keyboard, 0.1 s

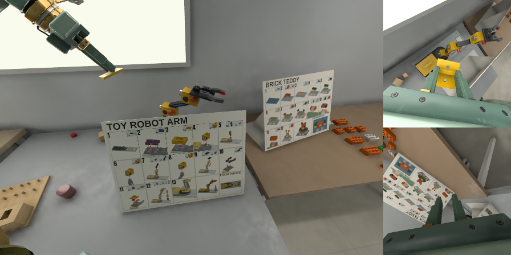R 516 276 131, -20 72 66, -43 54 -72, 22. L -247 121 399, 47 85 24, 70 -19 -68, 35. Base. Head 18 42. Camera 490, 0 67 74, 100 0 0

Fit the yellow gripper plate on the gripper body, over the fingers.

L> d18 r12 i1 e6 j3 x10
